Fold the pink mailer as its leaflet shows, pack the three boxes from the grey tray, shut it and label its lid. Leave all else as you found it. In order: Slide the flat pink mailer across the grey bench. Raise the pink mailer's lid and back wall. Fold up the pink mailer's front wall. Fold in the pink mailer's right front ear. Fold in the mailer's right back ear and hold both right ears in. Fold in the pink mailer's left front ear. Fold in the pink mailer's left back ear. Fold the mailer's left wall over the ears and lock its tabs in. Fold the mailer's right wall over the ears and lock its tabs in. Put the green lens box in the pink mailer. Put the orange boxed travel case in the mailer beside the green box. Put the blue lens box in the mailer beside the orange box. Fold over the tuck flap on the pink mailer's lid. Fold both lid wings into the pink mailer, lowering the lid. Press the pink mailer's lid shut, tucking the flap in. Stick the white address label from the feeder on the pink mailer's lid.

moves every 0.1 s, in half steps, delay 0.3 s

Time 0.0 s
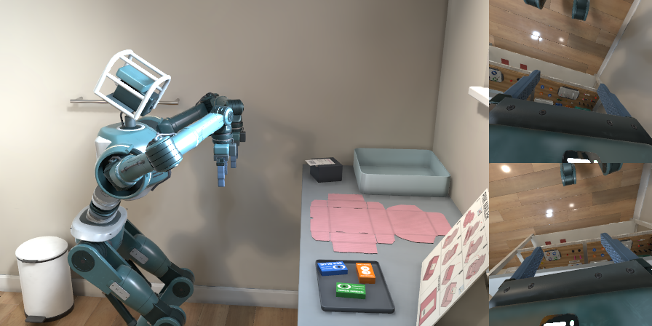C518 R481658672501600500505500600110e442616608 L487669750499600500504500600110e463625821

hold
R500496500 L500496500
R500486500e500486500 L500486500e500486500
R500472500e500470500 L500472500e500470500
R500458500e500458500 L500458500e500458500
R500448500e499454502 L500448500e500454500
R500448500e501454503 L500448500e498454499
R500454500e500458500 L500454500e500456500
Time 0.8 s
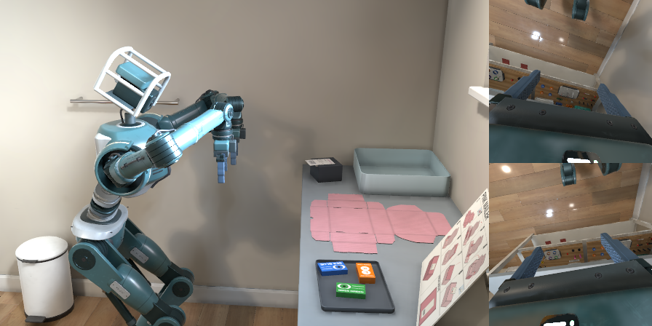C518 R481654672501600500505500600110e442613608 L487665750499600500504500600110e463622821

R500456500e500458500 L500456500e500458500
R500460500e500458500 L500460500e500458500
R500460500e500458500 L500460500e500458500
R500458500e500458500 L500458500e500458500
R500458500e500458500 L500458500e500460500
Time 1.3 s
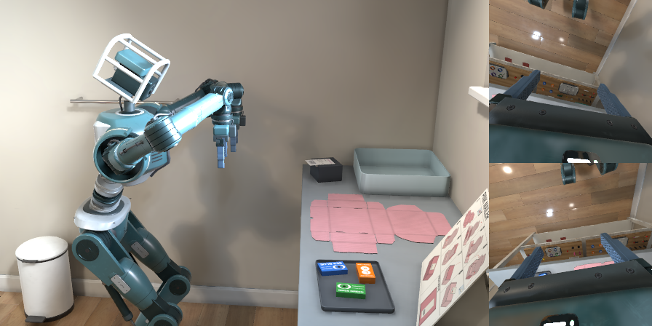C518 R481641672501600500505500600110e442602609 L487652750499600500504500600110e463610821

R500460500e500460500 L500460500e500460500
R500462500e500460500 L500462500e500460500
R500462500e500460500 L500460500e500460500
R500466500e501462498 L500466500e502462501
R500476500e501468498 L500476500e502468501
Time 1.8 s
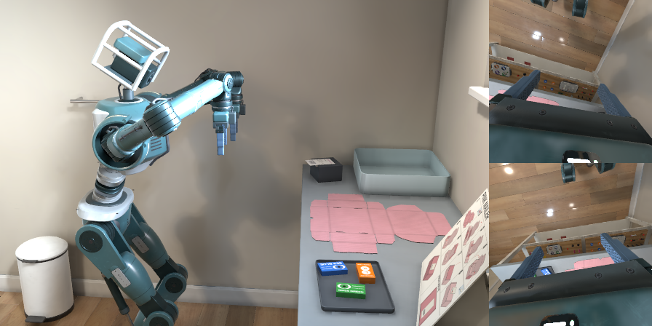C518 R481630672501600500505500600110e442591609 L487642750499600500504500600110e463600820

hold
R500498500
hold
hold
hold
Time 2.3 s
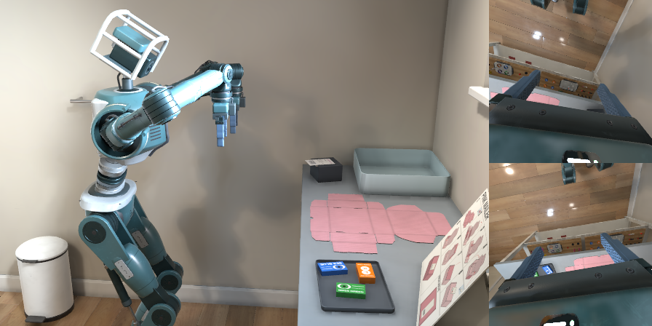C518 R481624672501600500505500600110e442583608 L487636750499600500504500600110e463591821

B501500500
B507498499
B518494497
B531489495
B543485494
B552483493
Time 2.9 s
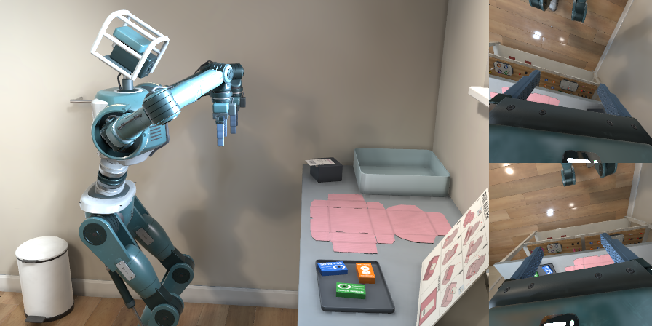C518 R481624672501600500505500600110e443583608 L488635750500600500504500600110e464591820

B559481492
B563479491
B563479490
B561479491
B557481492
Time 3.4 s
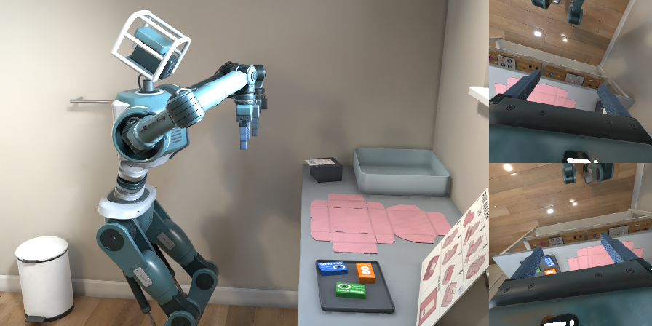C518 R503624661501600500507500600110e463583598 L511635739500600500506500600110e488591810

B550483493
B541487494
B530490495
B518494497
hold
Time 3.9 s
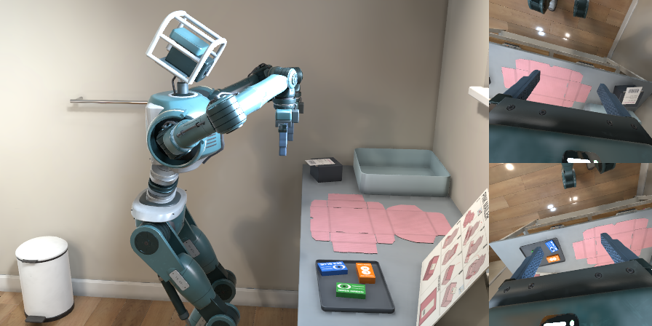C518 R531624646501600500510500600110e489583584 L542636723499600500509500600110e521591795

hold
hold
hold
hold
hold
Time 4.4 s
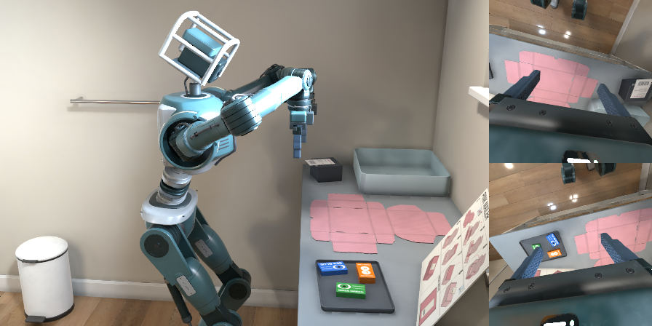C518 R539624641501600500511500599110e496583580 L550635719499600500510500599110e531591791

hold
hold
L499504497499498502500
L500508490494494505500
L498514482489490512500
L496522473486486517500
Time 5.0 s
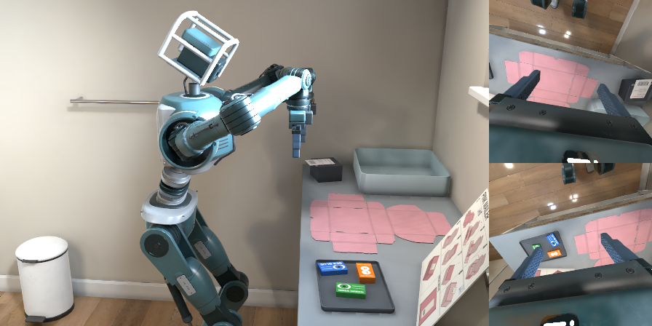C518 R539624641501600500511500599110e496583580 L550635719499600500510500599110e530591791

L495528465483480522500e509522497
L496530456477474526500e509524497
L498532450474466531500e509528497
L501534442472460537500e511538498
L505534436471454543500e512544496
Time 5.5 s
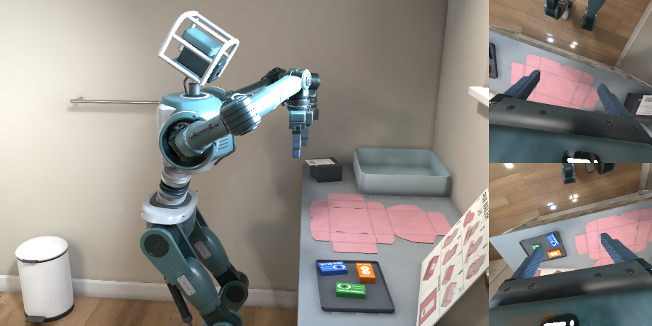C518 R539624641501600500511500599110e496583580 L549640713488599490499510599110e532595790

L512532433469448545500e512542493
L521528430470442547500e507546500
L531520429471434550500e508544496
L545514431471430553500e503546502
Re500500500 L557508437471428553500e502542501
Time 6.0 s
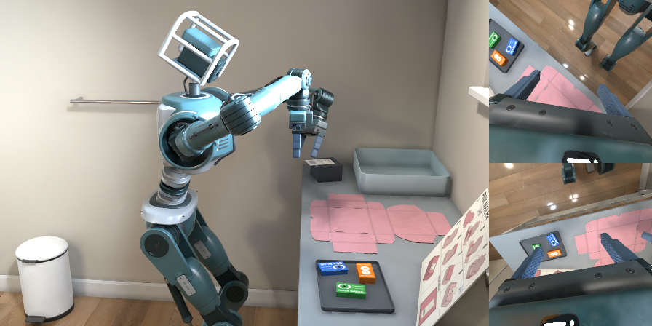C518 R539624641501600500511500599110e496583580 L550648698466584458456525586110e535605789

L568498443470426555500e501534503
L579494452472424556500e498534503
L591482463472422556500e497526505
L598478477469420556500e495522507
L602474490469422556500e494516508
